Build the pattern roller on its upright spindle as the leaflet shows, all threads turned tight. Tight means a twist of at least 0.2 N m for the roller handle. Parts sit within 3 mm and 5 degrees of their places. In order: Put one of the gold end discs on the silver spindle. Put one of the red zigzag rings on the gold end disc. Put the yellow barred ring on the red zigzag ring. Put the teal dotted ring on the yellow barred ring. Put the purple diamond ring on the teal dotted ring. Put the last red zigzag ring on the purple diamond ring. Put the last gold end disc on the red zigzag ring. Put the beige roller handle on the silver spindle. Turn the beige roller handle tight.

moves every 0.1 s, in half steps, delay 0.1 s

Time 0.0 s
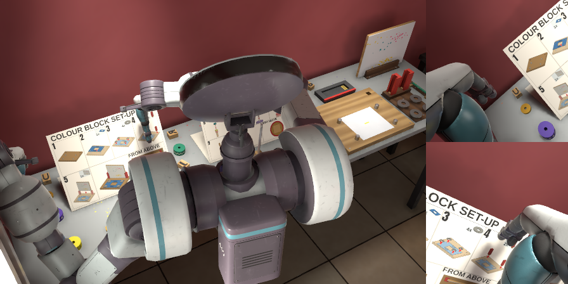C544 R447795576500600500473500596119t521486652i530630654m506630655e569746562 L356791505500600500528501404119t521513652i530370654m506370654e415820430

hold
B500499500
B500496501
B500493502
B500489502
B499485503
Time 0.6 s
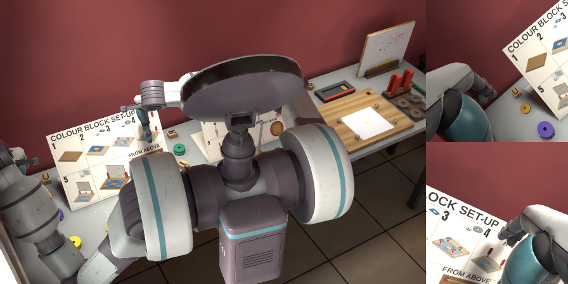C544 R448795576500600500473500596119t521486652i530630654m506630655e570746563 L357791505500600501528501404119t521513652i530370654m506370654e417820430

B499481504
B499477505
B499474505
B499471505
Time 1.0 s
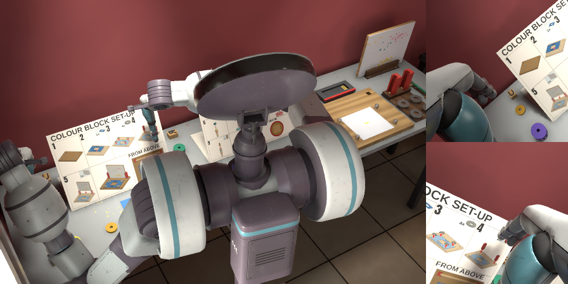C544 R454795577500600500472500596119t521486652i530630654m506630655e576746565 L363791505500600501529501404119t521513652i530370654m506370654e424820431

B499469506
B499467507
B499465508
B499463508
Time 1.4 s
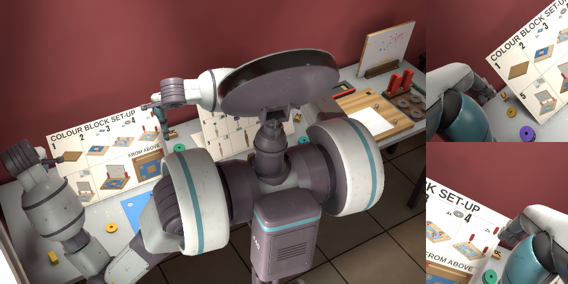C544 R462795579500600500470500595119t521486652i530630654m506630655e586746569 L373791506500600501530501405119t521513652i530370654m506370654e436820433

B499461508
B499460508
B499459508
B499459508
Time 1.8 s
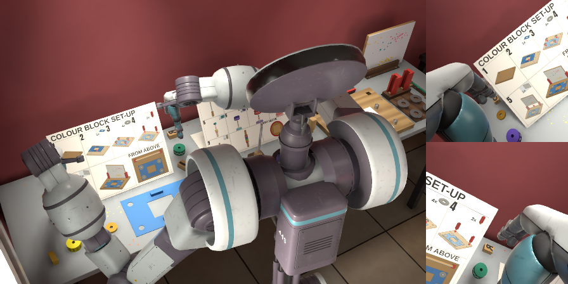C544 R475795581500600500468500595119t521486652i530630654m506630655e598746575 L388791506500600501533501405119t521513652i530370654m506370654e451820435

B499459508
B499460508
B499460508
B499461508
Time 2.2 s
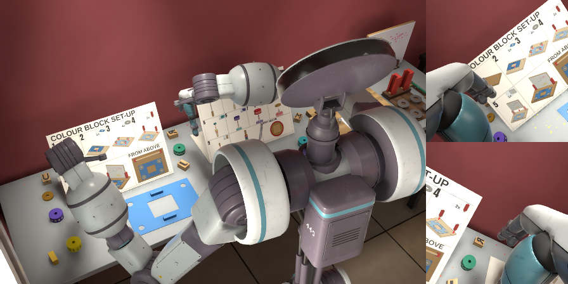C544 R488795585500600500466500594119t521486652i530630654m506630655e611746581 L403791508500600501535501406119t521513652i530370654m506370654e468820437

B499463508
B499465507
B499467507
B499470506
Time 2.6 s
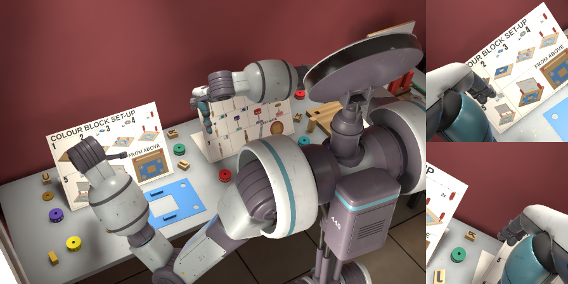C544 R499795588500600500464500593119t521486652i530630654m506630655e623746587 L415791509499600500537501407119t521513652i530370654m506370654e482820440

B499473506
B499476505
B499479504
B499482503
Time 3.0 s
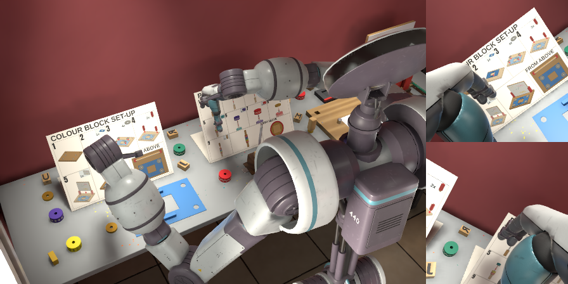C544 R509795591500600500462500592119t521486652i530630654m506630655e631746591 L426791510499600500538501408119t521513652i530370654m506370654e494820442

B500485503
B500489503
B500494502
hold
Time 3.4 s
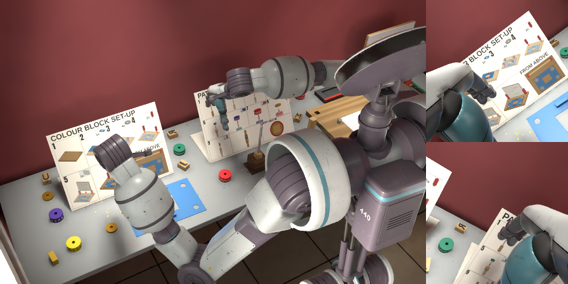C544 R513795592500600500461500592119t521486652i530630654m506630655e636746594 L432791511499600500539501408119t521513652i530370654m506370654e500820444

hold
hold
hold
hold
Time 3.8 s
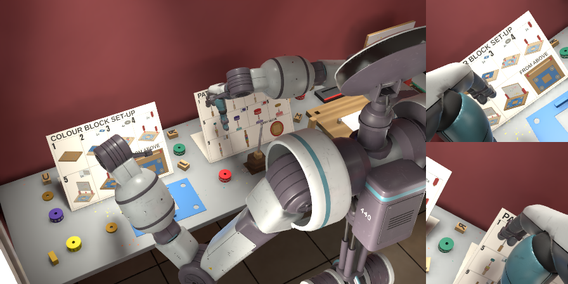C544 R513795592500600500461500592119t521486652i530630654m506630655e636746594 L432791511500600500539501408119t521513652i530370654m506370654e500820444

hold
hold
hold
hold
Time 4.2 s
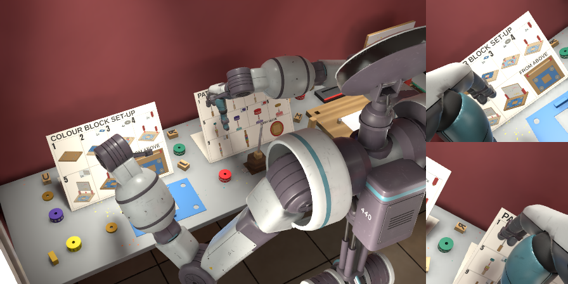C544 R514795592500600500461500592119t521486652i530630654m506630655e636746594 L432791511500600500539501408119t521513652i530370654m506370654e500820444

Li499500500m500508500
Li496500500m500532494
Li493500499m501561471
Li493500499m502562446
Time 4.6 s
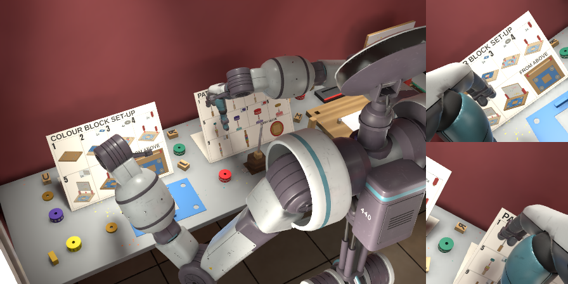C544 R513795592500600500461500592119t521486652i530630654m506630655e636746594 L432791511500600500539501408116t521514652i528371654m506383654e500820444

Lm502537453
hold
Lm501503491
Lm501501493
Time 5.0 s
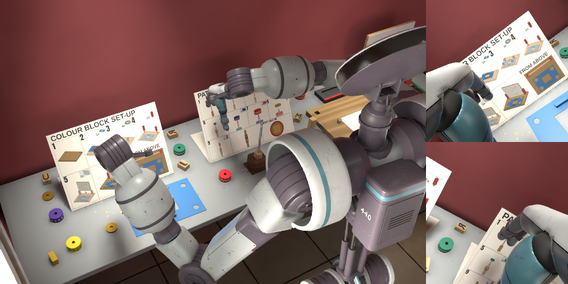C544 R513795592500600500461500592119t521486652i530630654m506630655e636746594 L432791511500600500539501408086t521514652i522371653m508445599e500820444

hold
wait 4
Ri501500500m501500500
Ri503500500m502500500
Rm503500500
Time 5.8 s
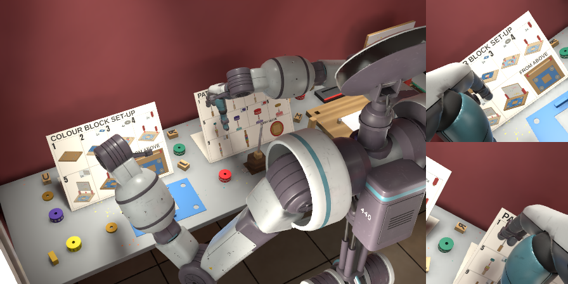C544 R513795592500600500461500592119t521486652i530629654m506630655e636746594 L432791511500600500539501408085t521514652i521371653m509446593e500820444

Ri502501500
hold
Ri501500500
hold
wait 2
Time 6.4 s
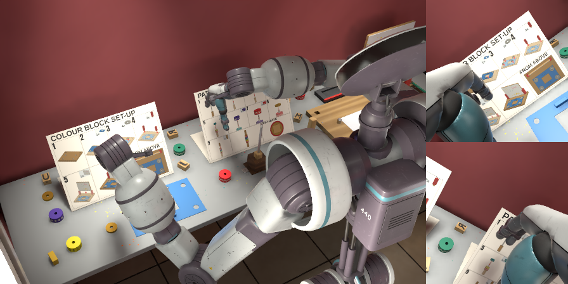C544 R513795592500600500461500592119t521486652i534630654m509630655e636746594 L432791511500600500539501408085t521514652i521371653m509446593e500820444

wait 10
Le493498485
Le479490452
Le468482424
L499500496e462476413
Le462472413
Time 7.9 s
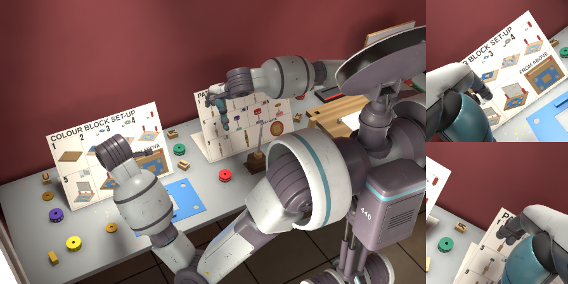C544 R513795592500600500461500592119t521486652i534630654m509630655e636746594 L432791511500600500539500408085t521514652i521371653m509446593e496818435

L499502498e462468413
Le463462415
Le463456417
L499500498e464452419
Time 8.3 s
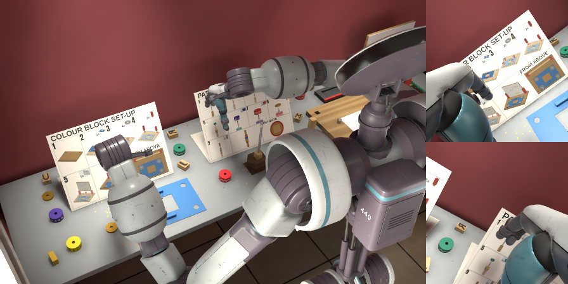C544 R513795592500600500461500592119t521486652i534630654m509630655e636747594 L432791511499600500539500408085t521514652i521371653m509446593e488811418

Le462446422
Le464444426
L498500501e463438430
L498500501e464434432
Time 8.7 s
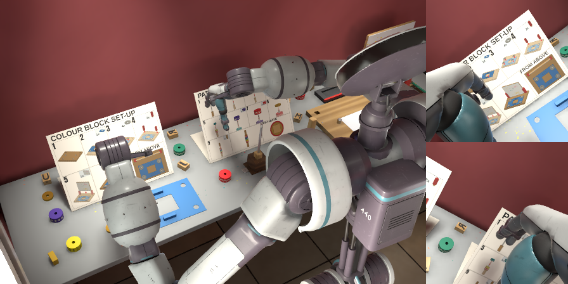C544 R513795592500600500461500592119t521486652i534630654m509630655e636746594 L432791511500600500539500408085t521514652i521371653m509446593e480800402

Le465430436
Le470436445
hold
hold
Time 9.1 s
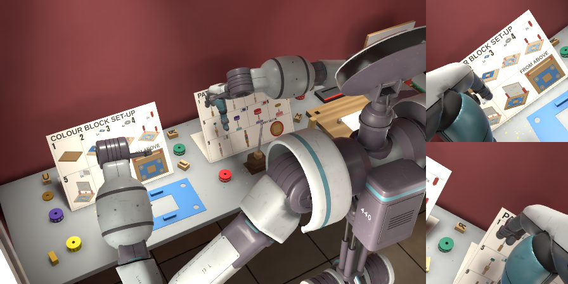C544 R513795592500600500461500592119t521486652i534630654m509630655e636746594 L432791511500600500539500408085t521514652i521371653m509446593e473786390

hold
hold
hold
hold
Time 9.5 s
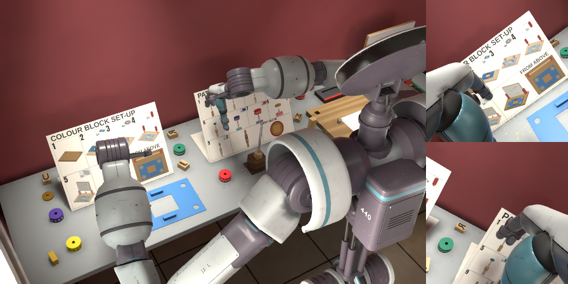C544 R513795592500600500461500592119t521486652i534630654m509630655e636747594 L432791511500600500539500408085t521514652i521371653m509446593e472785389

hold
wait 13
R515498514i500497501m500499500 L495518497501500497500t500499500i500505501
R536494533499502503500t500504501i500493501m500496500 L489538497503500495500t500496501i500511502
R562490556497504505500t500507501i500490501m500493500e578494507 L478568497505498488500t500493501i500513501
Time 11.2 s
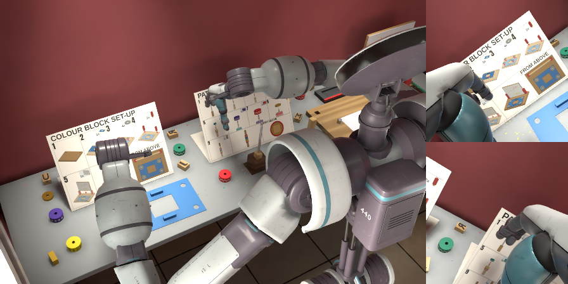C544 R514795593500600500461500592119t521486652i534629654m509630655e637746594 L432792511501600501539500408084t521513652i521372653m509446593e473785388

R582488573498504507500t500510501i500490500m500490500e602490505 L471590495507500483500t500491501i500512501
R597484587499504509500t500510500i500490500m500489500e618486502 L466610492508500481500t500490500i500510500
R604488591496504508500t500510500i500490500m500489500e623488497 L463620491508500481500t500490500i500510500
R606488590496504508500t500510500i500490500m500490500e621488491 L462624491510498478500t500490500i500511495
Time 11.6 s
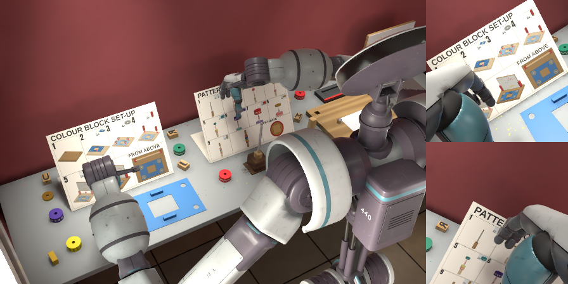C544 R529793607496600499463499593100t522497653i534615655m509619654e656745596 L426809510512599505539500408066t522503653i522389655m509446593e479792388

R606490590497506509500t500510500i500490500m500490500e619488483 L460622492510498478500t500489500i501511489
R609496585497506509500t500505500i500496500m500495500e614490476 L460622492510500478500t500490499i501505492
R613500584497506509500t500504500i500497500m500495500e612490471 L463620491508500481500t500490492i501503492
R615504579497506509500t500504500m500495500e611492465 L468606491507498483500t501490487i500501497
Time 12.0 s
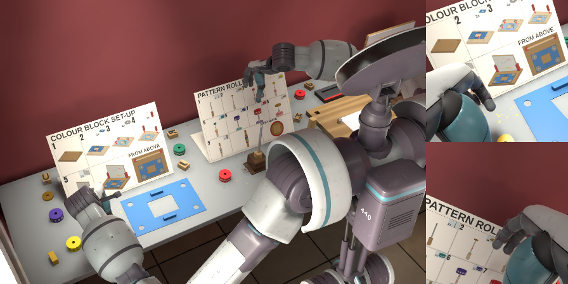C544 R551791625490599497467500594076t522509653i534604655m509607654e681742593 L419835508528595512539500408045t522490653i523403645m509446593e484799393

R620510575497506509500t500504500e607494460 L475588493506498487500t502491498i501506498m500500499
R621516569497506511500t500503500i500498500m500499500e604494456 L480554498504498492500t500502503i500500498m499500500
R622520566497508511500t500509500i500495500m500496500e598492452 L491530499503500495500t500500496m500500501
R622528566497508511500t500501500i500500499m500499500e589492451 L497512499t499495495i500503500m500500499
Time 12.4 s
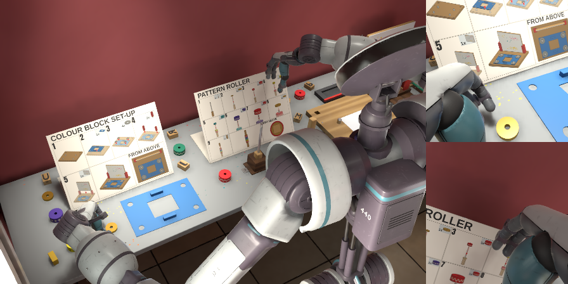C544 R575792641483598495470500596070t522513653i534602655m509603655e703741585 L413852507538591517540500408034t523480648i523406641m509446592e486804400

R618530567498508513500i500501500e579492452 Lt500486494i501511499m500500496
R613542571496506514500m500502500e564498458 Lt500501496i500499500m500500501
R605548578496506514500i500501500e547502468 Lt500501499i500500499m500500501
R591554589497508511500 Lt500498499i500503498m500500497
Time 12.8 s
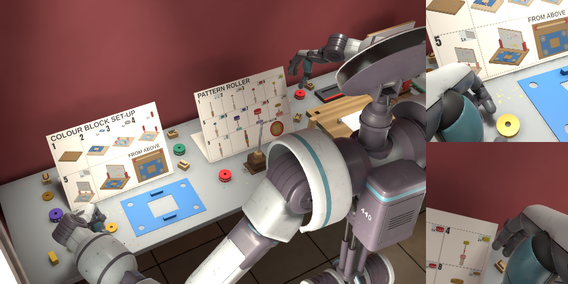C544 R599799655475596494475500597067t522514653i534602655m509602655e720739576 L413854507539591517540501408024t523472641i524411640m508446590e486804400

R578562595499508511500 Lt500503499i499496500m500500501
R564570601499506509500 Li499494501
R552574605501506508500
R538576607501506508500
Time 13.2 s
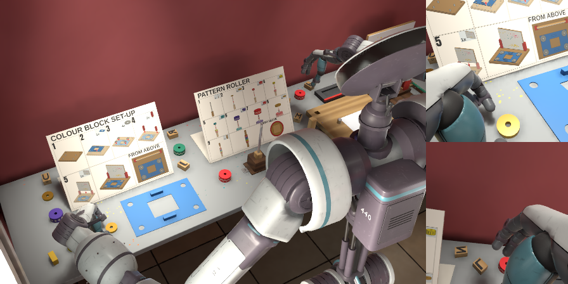C544 R614810672468594493479501598068t522514653i534602654m509602655e721742574 L413854507538591517540501408028t523475640i524408640m509446591e486804400

R532582607501506508500e430540531 Lt500501500
R525580603501506508500e417544535
R522574596502506508500e409546531
R515560575502506506500e417542524
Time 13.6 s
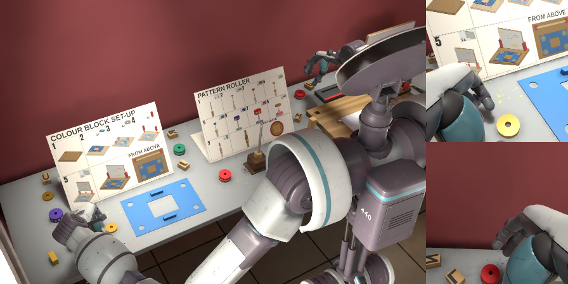C544 R622827696461592492482501598068t522514653i534602654m509602655e707751580 L413854507538591517540500408034t523479639i523404641m509446593e486804400

R510540551
R502520527
R499508509502502499500
hold
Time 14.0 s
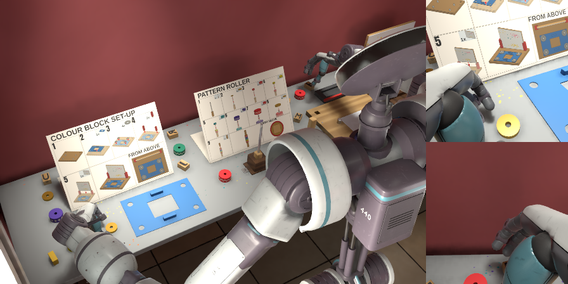C544 R625836708458591493485500599068t522514653i534602654m509602655e693757584 L413854507539591517540500408034t523479639i523404641m509446593e486804400

hold
hold
hold
R496498499
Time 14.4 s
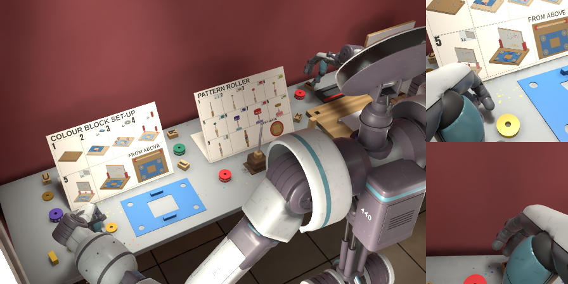C544 R625836708458591494485500599068t522514653i534602654m509602655e693757584 L413854507539591517540501408034t523479639i523404641m509446593e486804400

hold
hold
hold
hold
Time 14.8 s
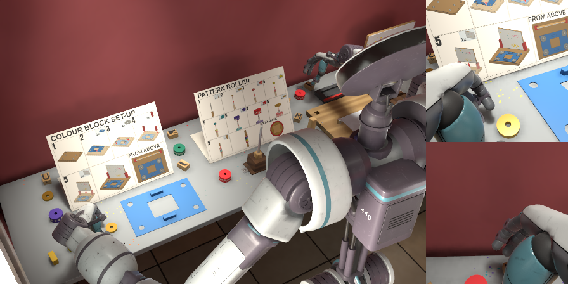C544 R625836708458591494485500599068t522514653i534602654m509602655e693757584 L413854507539591517540501408034t523479639i523404641m509446593e486804400

L503502503
L504504505
L506506506
L507504508
L507504508
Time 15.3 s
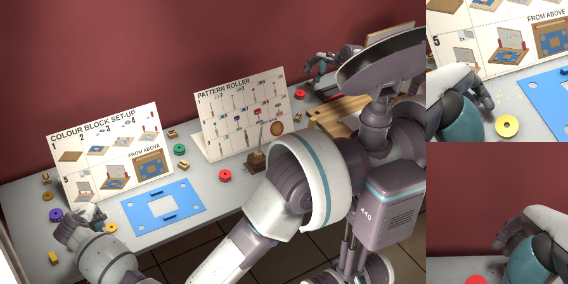C544 R625836708458591494485500599068t522514653i534602654m509602655e693757584 L414855508539591517540500408034t523479639i523404641m509446593e486804401

L507504508
L507506508
L507506508
L507504508
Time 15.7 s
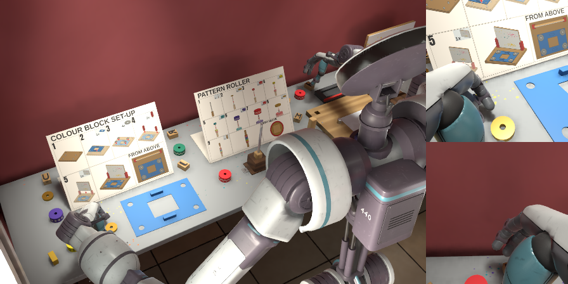C544 R625836708458591494485500599068t522514653i534602654m509602655e693757584 L415856510539591517540500408034t523479639i523404641m509446593e487805401

L509504508
L509506508
L506510506
L504510505
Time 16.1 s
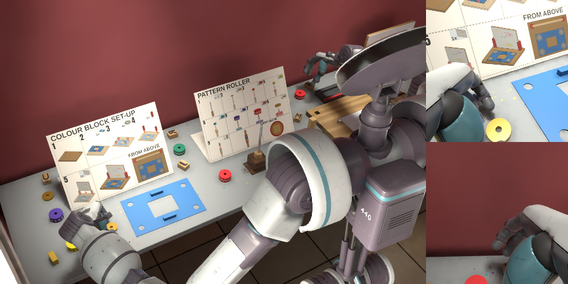C544 R625836708458591494485500599068t522514653i534602654m509602655e693757584 L416856511539591517540500408034t523479639i523404641m509446593e487806402

L501512502
L500512500
L500512500
L500512500
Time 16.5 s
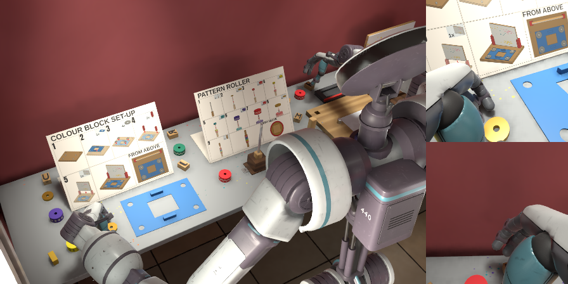C544 R625836708458591494485500599068t522514653i534602654m509602655e693757584 L417859512539591517540501408034t523479639i523404641m509446593e488807403

L500512500
L502512499
L500500500
hold
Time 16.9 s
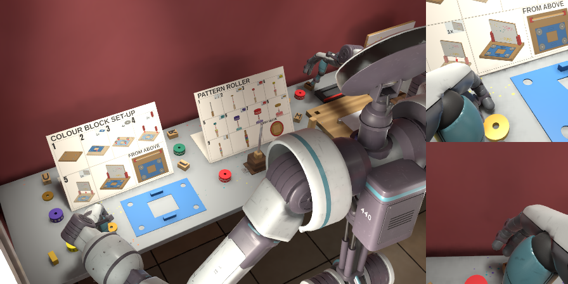C544 R625836708458591494485500599068t522514653i534602654m509602655e693757584 L417861512539591517540501408034t523479639i523404641m509446593e488807404

hold
hold
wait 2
Lt500500499
L500498500t501496494i501504494
